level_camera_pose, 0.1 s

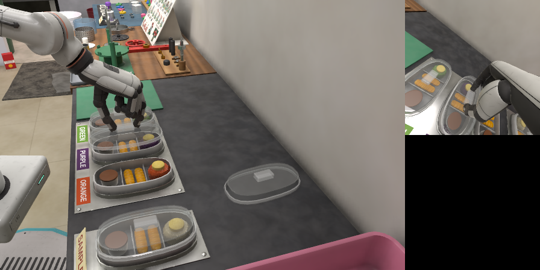R -206 468 797, 1 100 0, 96 -1 29, 25, tips 20 35 176, 21 99 177, 9 64 89, -14 61 80, -31 59 73. Base. Camera 563, 1 54 84, 100 -1 0
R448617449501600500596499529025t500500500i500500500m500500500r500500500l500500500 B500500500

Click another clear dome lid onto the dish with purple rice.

R449618449500600500596500529010t500506499i502494499l501500500
